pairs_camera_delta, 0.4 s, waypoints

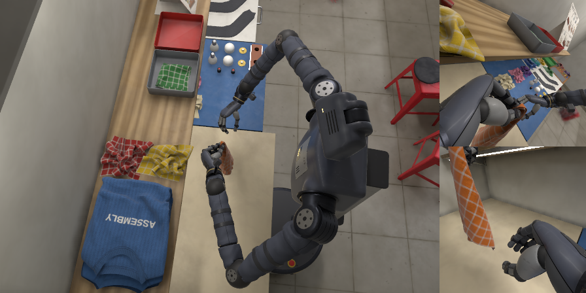R 53 -79 1761, 10 91 41, -94 22 -26, 27, tips 15 26 124, 21 68 125, 4 68 125, -12 69 122, -28 70 109. L 0 -3 1522, 52 -53 67, 85 40 -35, 0, tips 14 -37 126, 19 -50 125, 5 -48 125, -13 -47 122, -27 -49 109. Base. Camera 1784, 1 -39 -92

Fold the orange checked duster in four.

R: position x=+0 y=+0 z=+0 grip=+1 thumb thumb_x=+0 thumb_y=+0 thumb_z=-1 index index_x=+0 index_y=+1 index_z=+0 middle middle_x=+0 middle_y=+0 middle_z=+0 ring ring_x=+0 ring_y=+0 ring_z=+0 little little_x=+0 little_y=+0 little_z=+0 | L: position x=-1 y=-2 z=+3 rotation rx=-9.1 ry=-3.2 rz=+2.7 thumb thumb_x=+4 thumb_y=-27 thumb_z=-11 index index_x=+0 index_y=+15 index_z=-6 middle middle_x=+0 middle_y=+5 middle_z=-3 ring ring_x=+0 ring_y=-1 ring_z=+0 little little_x=+0 little_y=+0 little_z=+0 | base forward=+0 left=+0 turn_left=+0.0
